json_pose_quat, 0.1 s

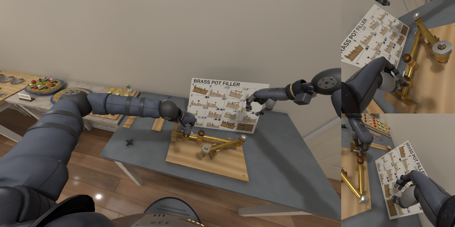R 538 -300 243, 0 0 -100, 70 71 0, 22, tips 15 29 124, 23 66 126, 7 65 125, -10 40 66, -22 39 60. L 479 -19 113, 1 -1 -100, -66 75 -1, 0, tips 15 -37 124, 16 -56 125, 7 -44 70, -10 -41 62, -21 -40 56. Base. Camera 126 13 610, 67 11 -73, 16 -99 0
{"right": {"position": [0.538, -0.300, 0.243], "rotation": [0.001, 0.381, 0.925, 0.000], "gripper": 0.022, "thumb": [0.015, 0.029, 0.124], "index": [0.023, 0.066, 0.126], "middle": [0.007, 0.065, 0.125], "ring": [-0.010, 0.040, 0.066], "little": [-0.022, 0.039, 0.060]}, "left": {"position": [0.479, -0.019, 0.113], "rotation": [0.002, -0.353, 0.936, -0.006], "gripper": 0.000, "thumb": [0.015, -0.037, 0.124], "index": [0.016, -0.056, 0.125], "middle": [0.007, -0.044, 0.070], "ring": [-0.010, -0.041, 0.062], "little": [-0.021, -0.040, 0.056]}, "base": [0.000, 0.000, 0.000]}

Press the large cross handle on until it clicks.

{"right": {"position": [0.540, -0.301, 0.242], "rotation": [0.000, 0.381, 0.925, 0.000], "thumb": [0.015, 0.028, 0.124], "middle": [0.007, 0.066, 0.125]}, "left": {"position": [0.478, -0.018, 0.111], "rotation": [-0.002, -0.353, 0.936, 0.000], "thumb": [0.015, -0.043, 0.122], "index": [0.017, -0.051, 0.123], "middle": [0.007, -0.044, 0.069], "ring": [-0.010, -0.041, 0.063], "little": [-0.021, -0.039, 0.056]}}
